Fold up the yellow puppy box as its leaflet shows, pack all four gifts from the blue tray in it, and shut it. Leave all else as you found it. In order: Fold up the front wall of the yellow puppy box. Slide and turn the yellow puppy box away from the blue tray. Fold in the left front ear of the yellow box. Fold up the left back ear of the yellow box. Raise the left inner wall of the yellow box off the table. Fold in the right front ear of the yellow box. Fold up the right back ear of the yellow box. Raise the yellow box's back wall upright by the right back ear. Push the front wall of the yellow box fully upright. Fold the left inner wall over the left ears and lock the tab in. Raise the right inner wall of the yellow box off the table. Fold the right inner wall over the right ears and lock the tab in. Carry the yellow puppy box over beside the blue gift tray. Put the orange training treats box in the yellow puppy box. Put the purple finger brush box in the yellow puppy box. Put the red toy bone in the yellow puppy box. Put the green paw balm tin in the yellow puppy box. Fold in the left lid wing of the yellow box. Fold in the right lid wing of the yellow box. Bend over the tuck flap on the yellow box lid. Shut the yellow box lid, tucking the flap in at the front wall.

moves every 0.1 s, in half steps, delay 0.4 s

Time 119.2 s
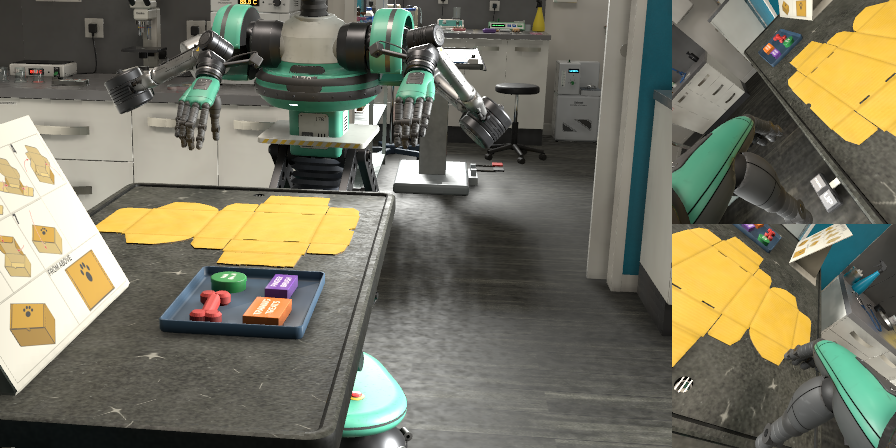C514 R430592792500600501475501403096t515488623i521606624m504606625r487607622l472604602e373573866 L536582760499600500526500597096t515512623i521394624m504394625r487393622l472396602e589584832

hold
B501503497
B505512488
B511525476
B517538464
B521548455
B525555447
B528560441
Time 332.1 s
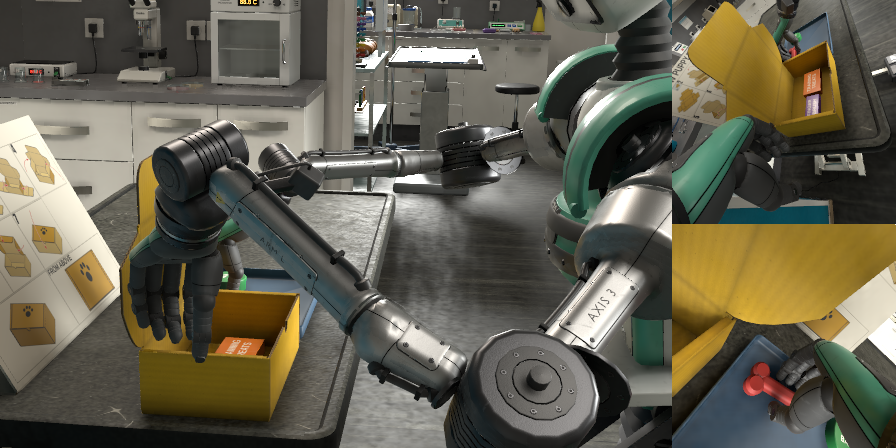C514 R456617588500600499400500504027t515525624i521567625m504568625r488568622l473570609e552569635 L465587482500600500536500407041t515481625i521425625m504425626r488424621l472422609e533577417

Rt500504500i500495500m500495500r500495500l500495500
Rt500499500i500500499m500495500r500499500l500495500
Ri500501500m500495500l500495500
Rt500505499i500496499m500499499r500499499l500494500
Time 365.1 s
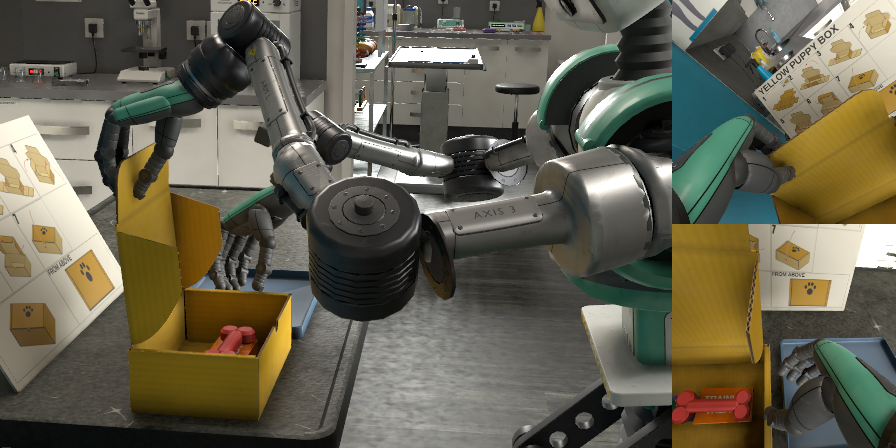C514 R469602566495588453416521549043t517517625i521575625m504576626r487576622l472577609e553574634 L441560528473596503596527488000t515460625i521447625m504446625r486446622l472444610e505558452

L462568500507496539500
L464570500505498540500
Rt495505500 L468572500505498540500
Rt494505499 L470574500507498539500e522548497
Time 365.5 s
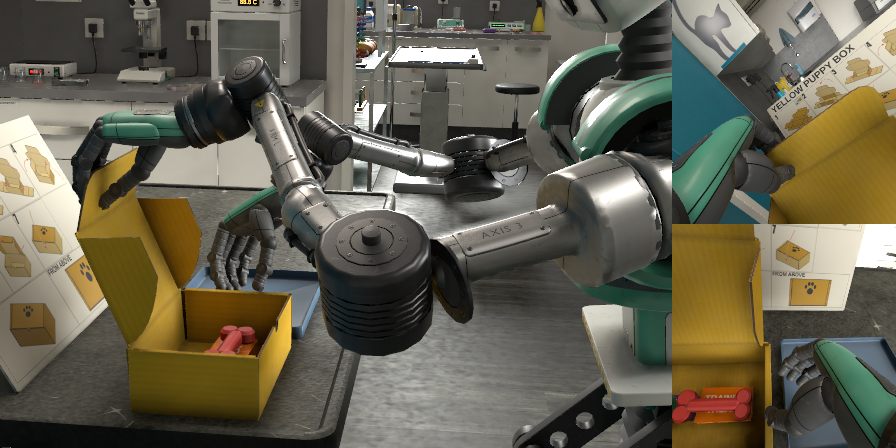C514 R469602566495588453416521549043t517517624i521575625m504576626r487576622l472577609e553574634 L432565529447585506584553489000t515458624i521446625m504445625r487445622l472444610e508565447

L476578499507500539500e523548503
Rt494506499 L480578500504500538500r501504498l500501500e521546510
L488558499503500524500
hold
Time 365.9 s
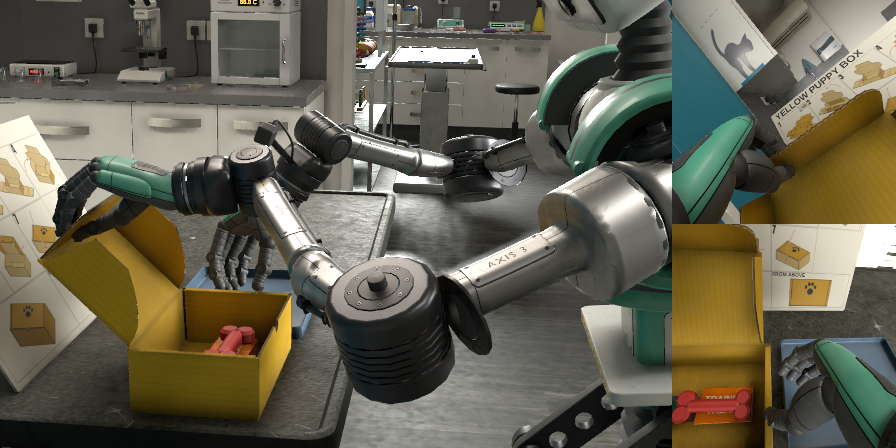C514 R468602566495588453416522549043t516517625i521575625m504576626r487576622l472577609e553574634 L425574530428569508569572491000t515458624i521445625m504445625r487445622l472446610e511572446

Lt502482492i499512495l501506498
Rt495507499 L506506497
L516478496501498488500
L530446494501498476500t501487495i499509497m500505498r501504498l501504499
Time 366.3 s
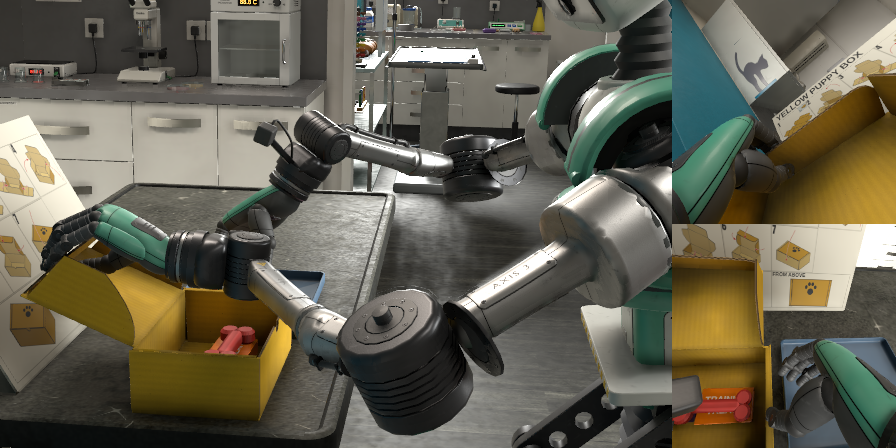C514 R468602566495588453416522549043t515517624i521575625m504576626r487576622l472577609e553574634 L421584530415552509552585493000t515457624i521444625m504444625r487444623l472443611e514580447

L539428493500498470500t500495498i500503499m500502499r500501500l500501500
Rt496507500 L543426493498498470500t500500499i500499500m500499500r500499501l500497501e484458488
L546434495498498468500t500501500i500498500m500498500r500498500l500497500e483456492
L548438494498498470500t500499500m500499500r500499500
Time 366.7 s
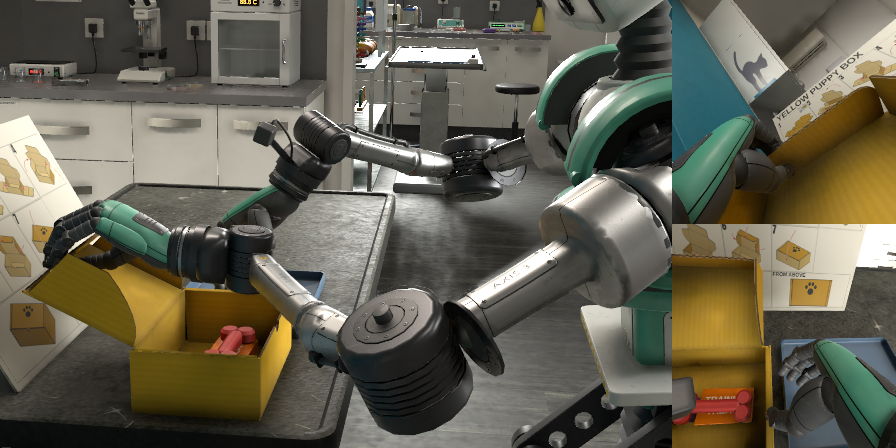C514 R468602566495588453416522549043t514518624i521575625m504576626r487576622l472577609e553574634 L424579530419558509558581493000t515458624i521445625m504445625r487445622l472445610e514578445

L548444494498500480500t500499500i500499500m500499500r500499500l500498500
L546444495t500502500i500497500m500497500r500497500l500496500
Rt497506499 L546434495500500498500t500511499i500492500m500492500r500492499l501492499
L544432497t500517500i500487500m500487500r500489499l500488499
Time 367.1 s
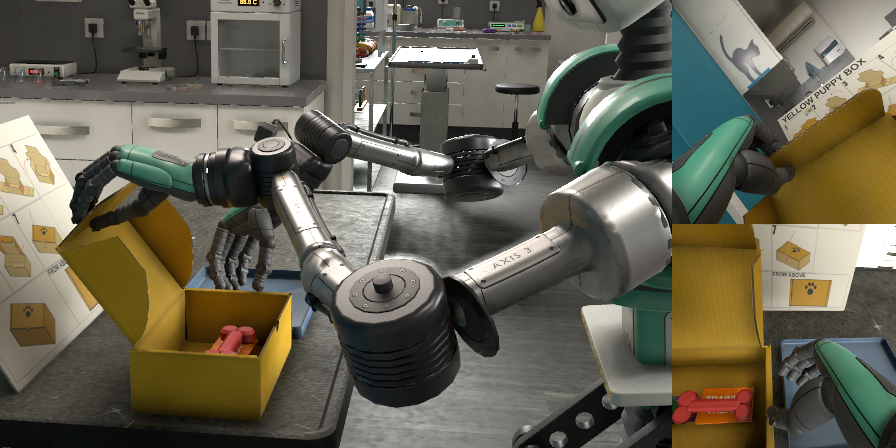C514 R469601566495588453416522549042t514518625i521575625m504576626r487576622l472577609e553574633 L433568529431572508572569492002t515460624i521443625m504443625r487443623l472442610e512572443

L530452498t500516500i500487500m500488500r501491499l500491500e494476501
Li500493500m500493500r500492500l500491500
Rt497506499 L498500500r500495500
hold
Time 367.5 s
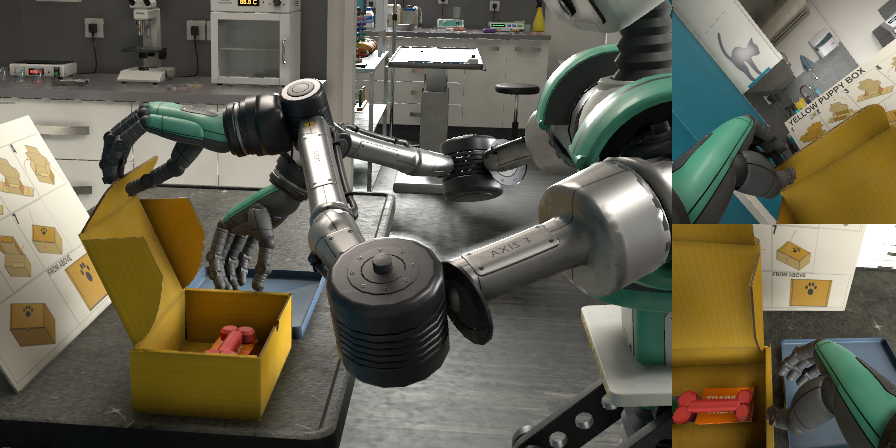C514 R468601566495588453416522549042t514518625i521575625m504576626r487576622l472577609e553574634 L443555527436576507576565491014t515466624i521437625m504437625r487437622l473436610e510567443

hold
hold
hold
L494502501
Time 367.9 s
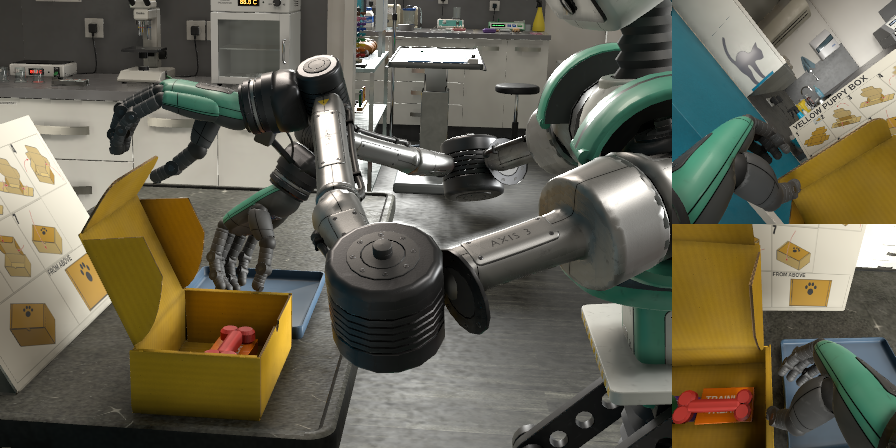C514 R469602566495588453416522549042t515518624i521575625m504576626r487576622l472577609e553574633 L446551527436576507576565491036t515478624i521428625m504427625r487427622l473425610e509564443

hold
hold
Rt497507499
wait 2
L473494513498500486500t500506500i500495500m500495500r500495500l500495500
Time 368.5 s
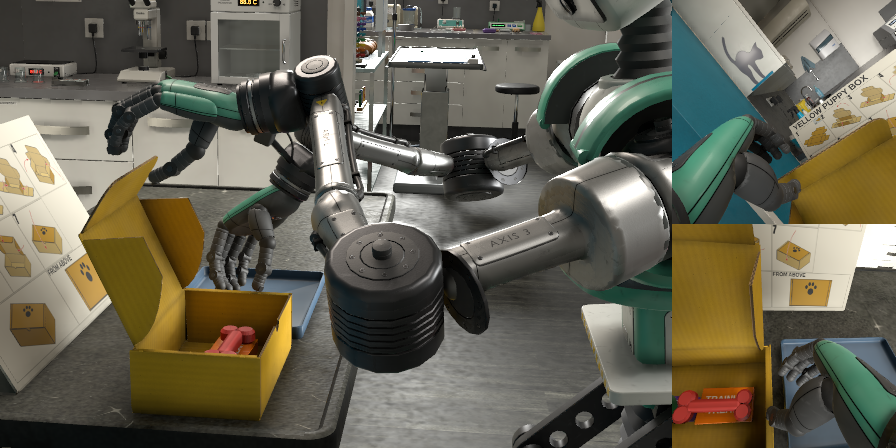C514 R469602566495588453416522549042t515518624i521575625m504576626r487576622l472577609e553574633 L446551527436576507576565491036t515478624i521428625m504427625r487427622l473425610e509564443

L450486524497500472500t500507500i500493500m500493500r500493500l500493500
L439480531498500466500
Rt497506499 L441482531496500466500
L445488527496500464500
L448498522496500464500
L457520513498500466500
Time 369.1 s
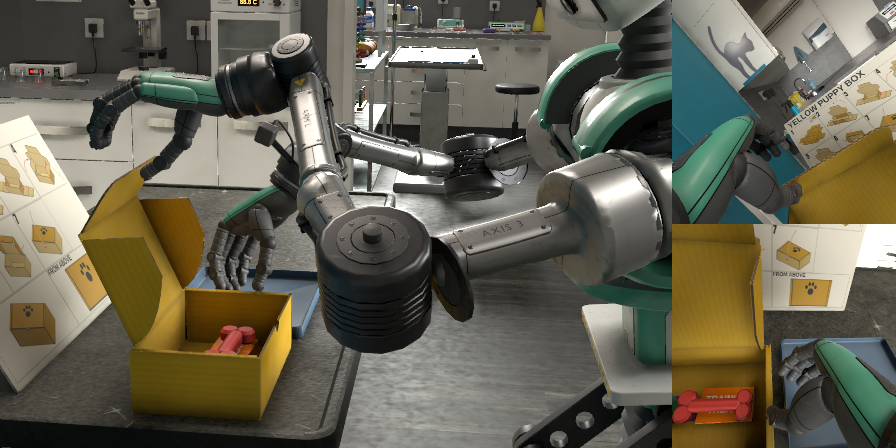C514 R469602566495588453416522549042t515518624i521575625m504576626r487576622l472577609e553574634 L440550530445583506583555490047t515484624i521422625m504422625r487421622l473419610e507561448

L467538508498500466500
L470550504496500466500
L480550502496500466500
L522534497496500466500
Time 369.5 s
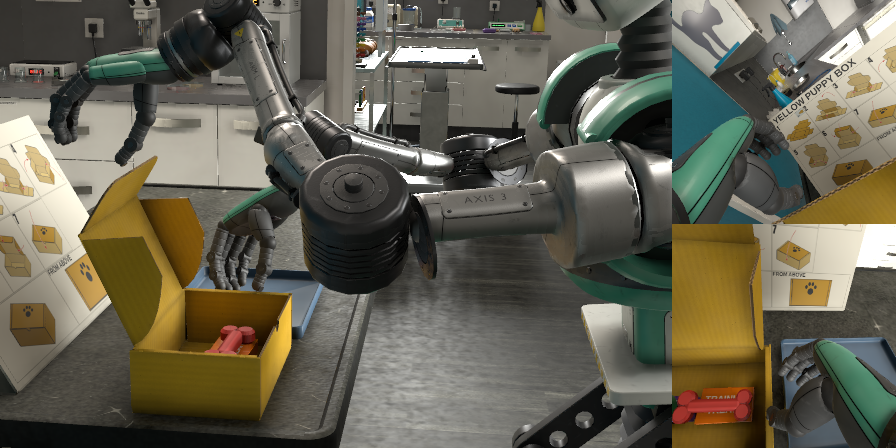C514 R469602566495588453416522549042t515518624i521575625m504576626r487576622l472577609e553574633 L430550535469595503594531489050t515485624i521421625m504421625r487420622l473418610e503552463

L568518494496500464500e499494494
L591512489496500462500e497488478
L595518489495498460500e499492478
L591530489495498458500t500502501e500506484
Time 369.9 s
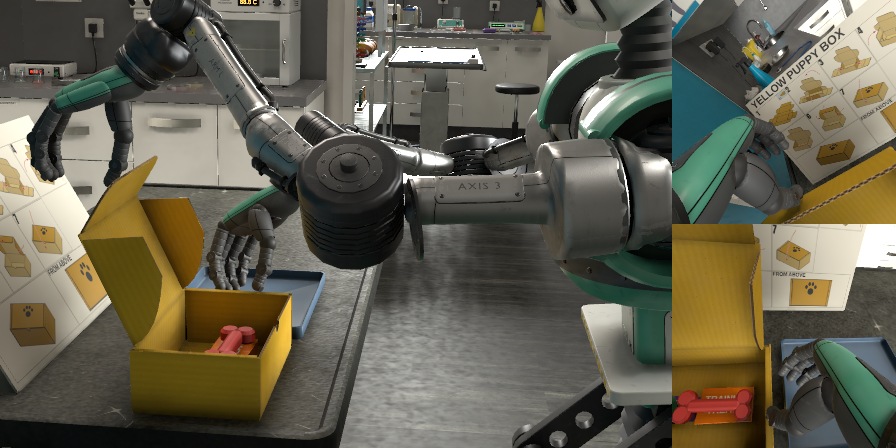C514 R468602566495588453416522549042t515518624i521575625m504576626r487576622l472577609e553574633 L429559535493600501599507488050t515485624i521421625m504420625r487420622l473418610e502550470

Rt497507500 L585540490496500462500e501508478
L573548491498500482500e503510453
L560552493501500508500t500501500e507520437
L549566492503500526500e512540432
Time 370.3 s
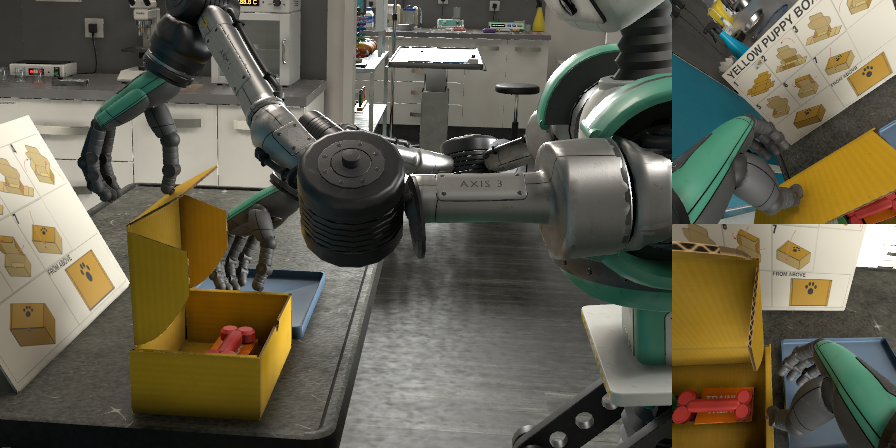C514 R469602566495588453416522549042t515518624i521575625m504576626r487576622l472577609e553574634 L446561533515599498598485489049t515484624i521421625m504420625r487420622l473418610e502549467

L540576495504500534500
L534576496504500538500t501497500
Rt498504499 L530570496503500540500t500494500
L526560497503500540500t501491500
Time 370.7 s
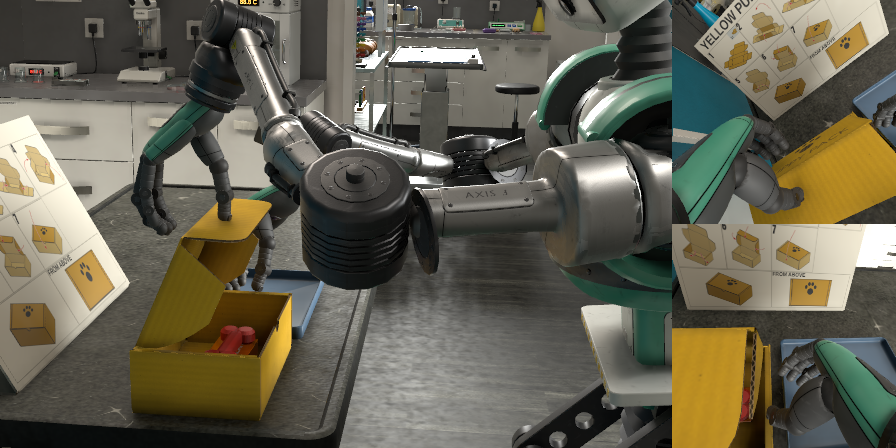C514 R469602566495588453416522549041t515519625i521575625m504576626r487576622l472577609e553574634 L461570532521598497597479489053t515488625i521421625m504420625r487420622l473418610e503552459

L520552498504500538500t501489500
Rt498503500 L516544496504500534500t501488499
L514536496504500532500t501486499
Rt498502500 L514528496504500530500t501486499
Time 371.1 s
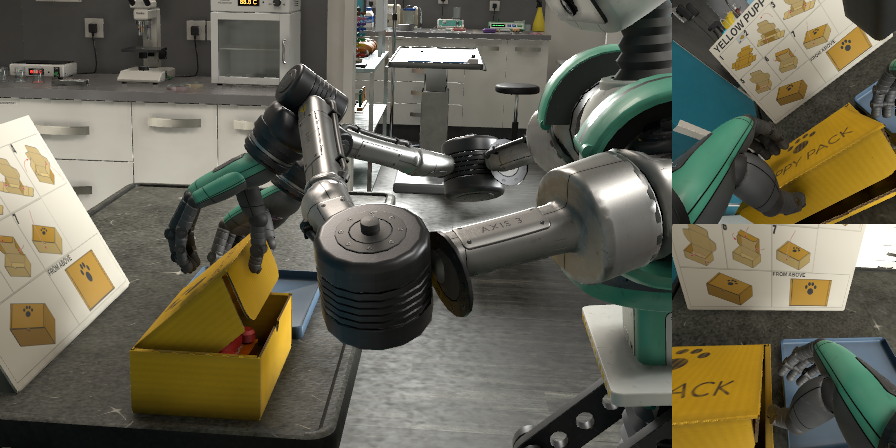C514 R469602566495588453416521549040t515520624i521575625m504576626r487576622l472577609e553574634 L469585531492600500599508489058t515493625i521421625m504420625r487420622l473418610e508563446

L512520499503500526500t501487499
L506512499502500516500t501488499
L498506500501500508500
Rt498502500 Lt501492500
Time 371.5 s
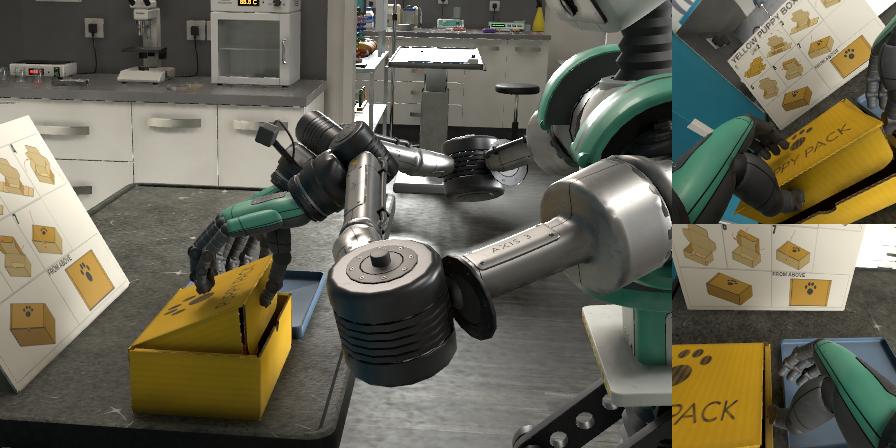C514 R469602566495588453416521549040t515520624i521575625m504576626r487576622l472577609e553574634 L472591530471596503595529489053t515488624i521421625m504420625r487420622l473418610e511568441

hold
hold
R499494506t498501500 L518502496500500502500t502495500i500499500m500499500r500499500e502498496
R502474518 L541502493t502497500i500498500m500498500r500498500l499498500e504500496
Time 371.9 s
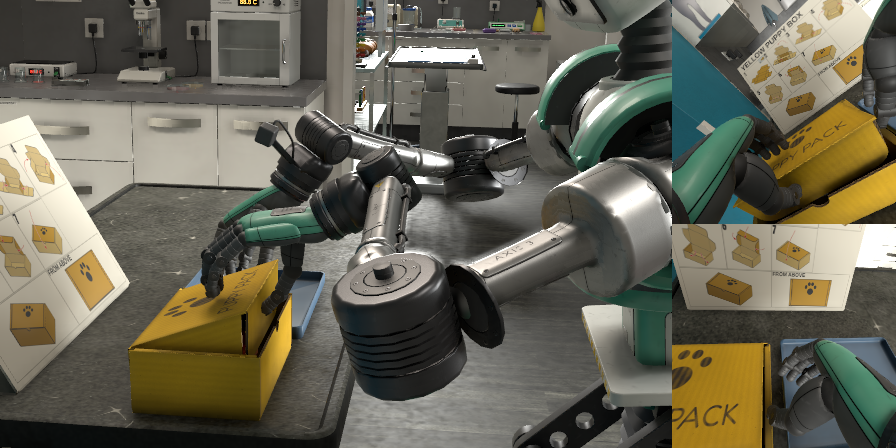C514 R469602566495588453416521549041t515519624i521575625m504576626r487576622l472577609e553574634 L474592530464593504593536489048t514484624i521421625m504420625r487420622l473418610e512569440

R509456543t499500500 L545508493499500494500t502500500i500497500m500497500r500497500l499497500e504504498
R520448568t501498500 L534514496498500480500t500506500e500506504
R526448584 L522522497496500468500t499507500e501506506
R524452580 L512524501496500462500t499506500e499506508
R514468553 L504526500495500460500i500501500m501503500e499504510
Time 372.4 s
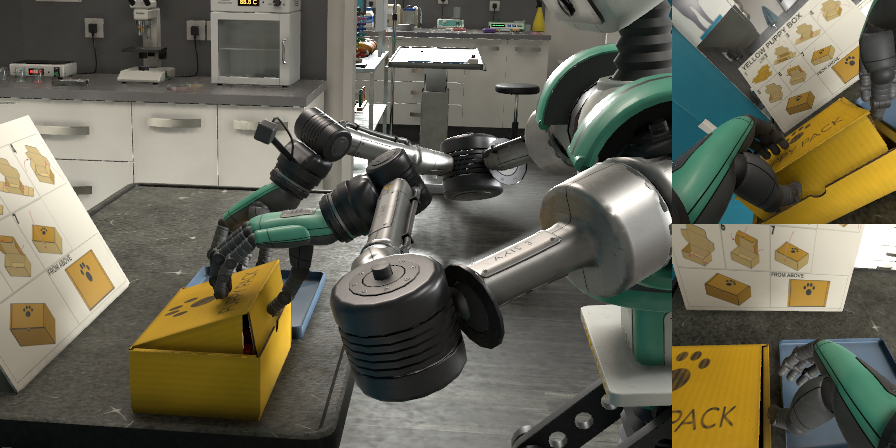C514 R469599568495588454416521550040t513520624i521575625m504576626r487576622l472577609e554572636 L479592529464593504593536489046t516481624i521419625m504419625r487419622l473417610e512569439

Rt501500500 L500528500496500464500m501504499
L500518500497500478500
L500508500m500503500
R500500500 L502502500500500498500m500500501
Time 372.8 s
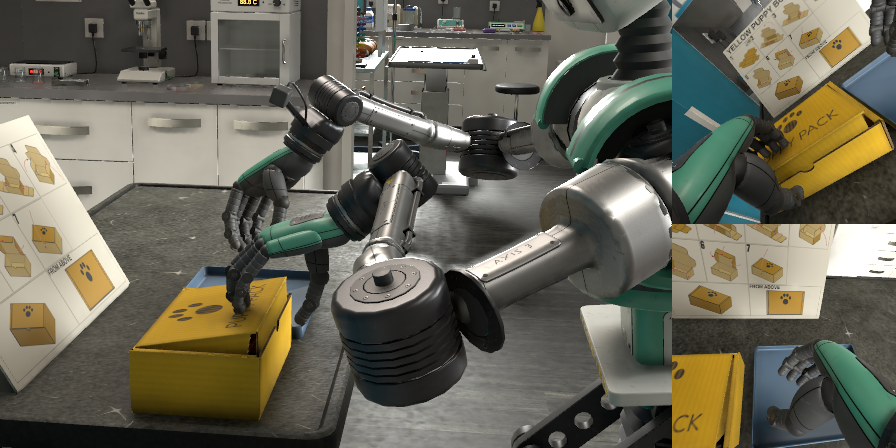C514 R473590582494589454416521550042t514518624i521575625m504576626r487576622l472577609e562566642 L483596529481598502597519489056t516487624i521417625m504415626r487417622l472415610e512570440

hold
Lm500499500
Li500501500m500499500
hold
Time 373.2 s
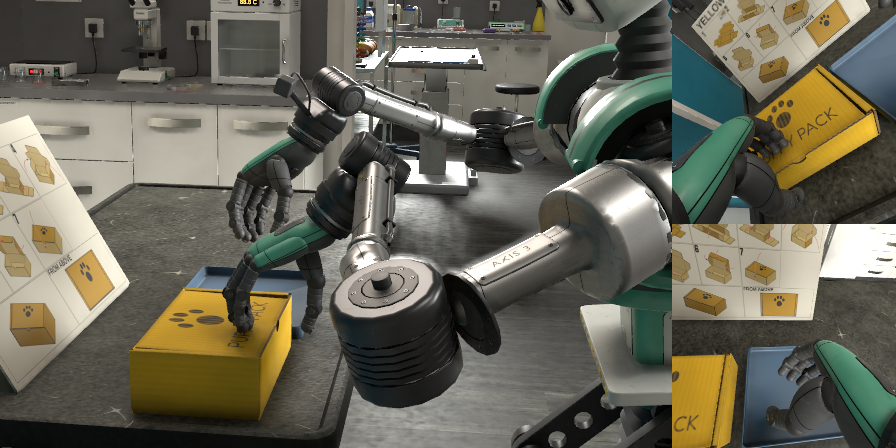C514 R473588585495589454416521550042t515518624i521575625m504576626r487576622l472577609e564564643 L484599529497600500599503488056t515488624i521417625m504419625r487417622l472415610e512571442

R498500500
Lm499498500
Li500502500
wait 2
Rt500494500i500506501m500505500r500506500l500506500 L498476498t500506500i500496500m500493500r500495500l500495499
Rt500489500i500512501m500511500r500512500l500512500 L499450494t500511500i500488500m500486500r500489500l500491498
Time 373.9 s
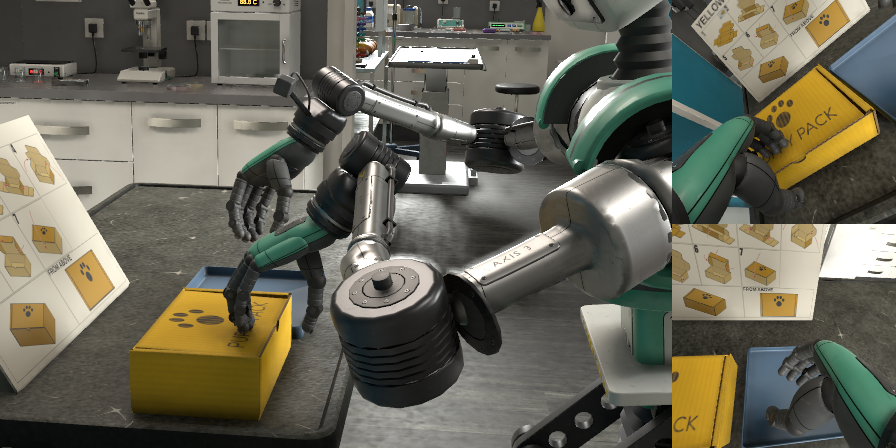C514 R473588585495589454416521550042t515518624i521575625m504576626r487576622l472577609e564565643 L484599529498600501599503488056t515488624i521417625m504418625r487417622l472415610e512571442

Rt500484500i500516500m500515500r500515500l500514498 L505430475t500511500i500488500r500489500l501493498
Rt500486500i500513500m500513500r500513500 L514434452i500493500m501495500l501496499
R502500500l500505498 L519436435i500499500m501500500l500497499
Ri500503500 L517440438e514460448
Rt500499500 L511460460m500501500e508464465
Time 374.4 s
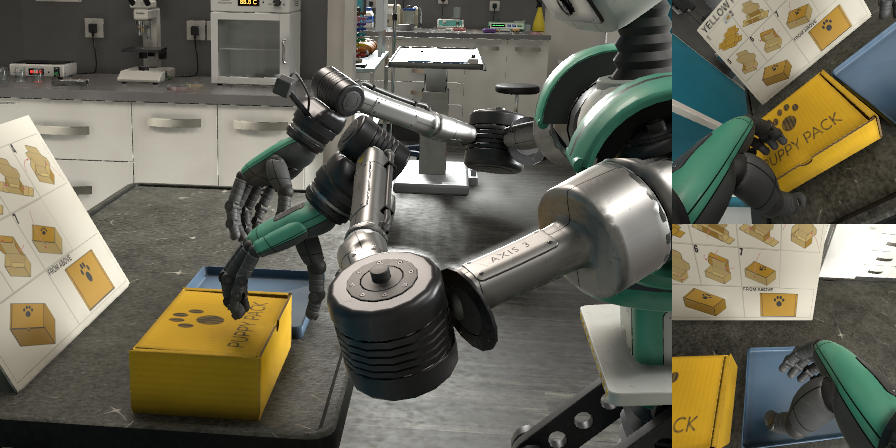C514 R473588585495589454416521550064t515508625i521587626m504587626r487587622l472590609e564565643 L484592527498600500599502488077t515498624i521407625m503405625r487407622l472407608e511568441

Rl500503499 L504482485
L500498500
hold
hold
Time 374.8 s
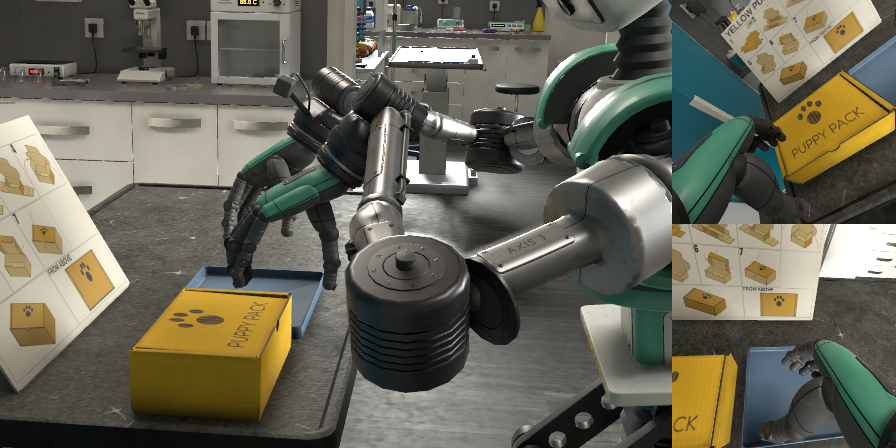C514 R473588585495589454416521550080t515499624i521594626m504594626r487595622l472593608e564565643 L487581516497600500599503488081t515501624i521406625m504405625r487405622l473404607e513564433

hold
hold
L502498498
R502498500 L504498498
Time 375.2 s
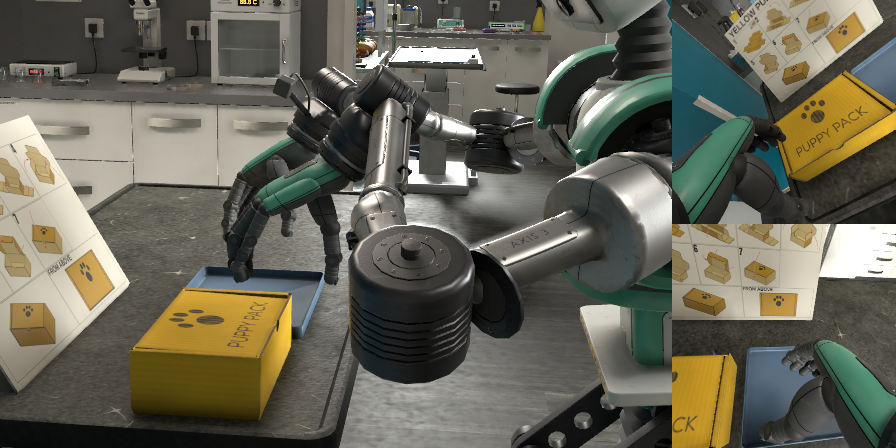C514 R473588585495589454416521550080t515499624i521594626m504594626r487595622l472596607e564565643 L488580516498600500599502488080t515501624i521406625m504405625r487405622l472404607e514561431

hold
hold
L500500500
hold
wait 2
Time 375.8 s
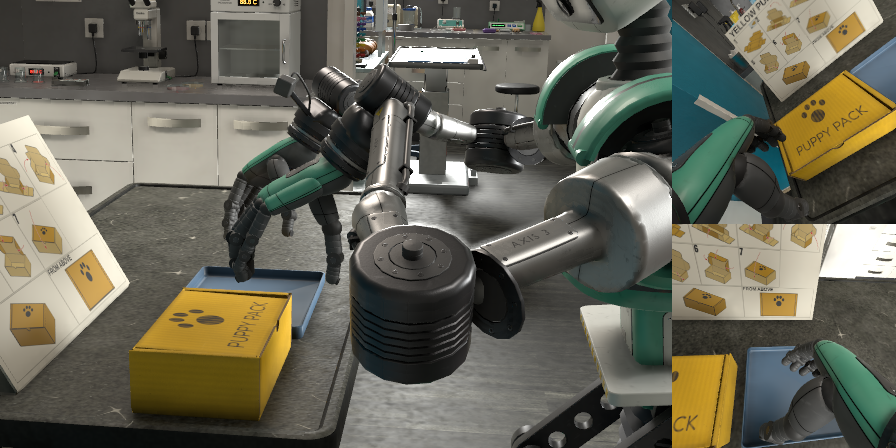C514 R473588585495589454416521550080t515499624i521594626m504594626r487595622l472596607e564565643 L488580515498600500599502488080t515501624i521406625m504405625r487405622l472404607e514561431

hold
hold
hold
hold
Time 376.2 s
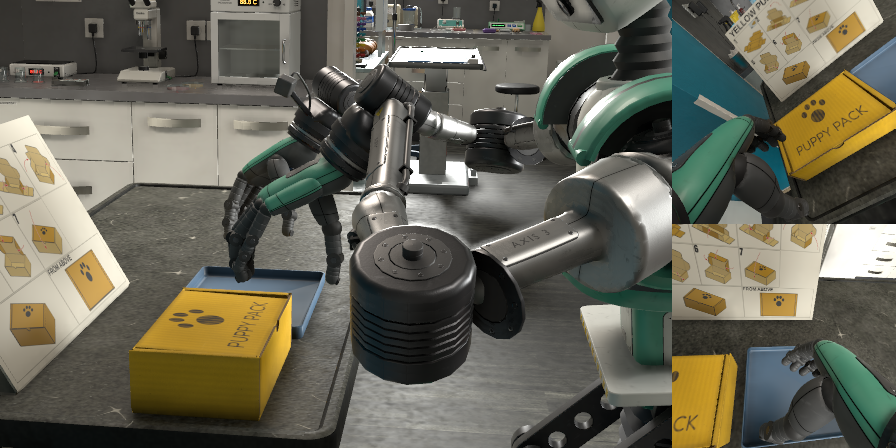C514 R473588585495589454416521550080t515499624i521594626m504594626r487595622l472596607e564565643 L488580515498600500599502488080t515501624i521406625m504405625r487405622l472404607e514561431

hold
hold
hold
hold
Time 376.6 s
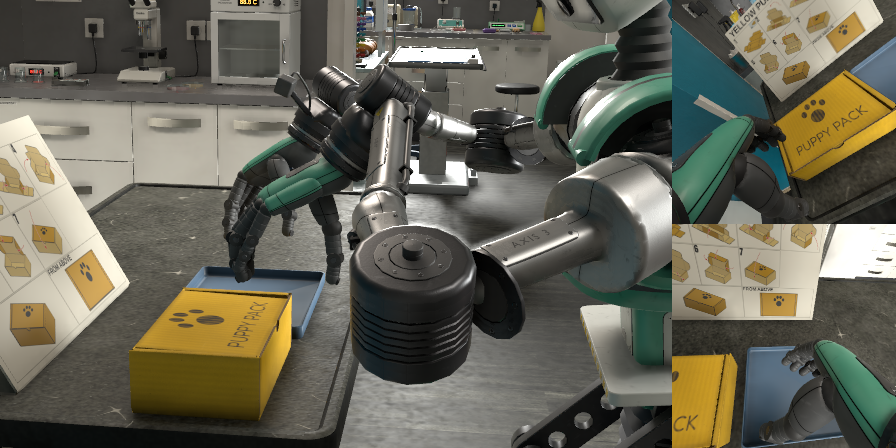C514 R473588585495589454416521550080t515499624i521594626m504594626r487595622l472596607e564565643 L488580515498600500599502488080t515501624i521406625m504405625r487405622l472404607e514561431

done
